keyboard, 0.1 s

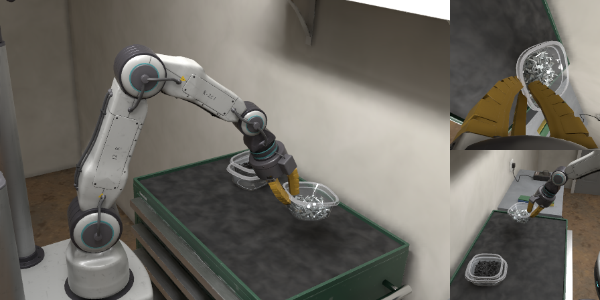R 177 616 1078, 45 88 16, 86 -48 19, 9. Camera 754, 1 42 91, 100 -3 0

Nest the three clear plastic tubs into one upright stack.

> a1 w2 x3
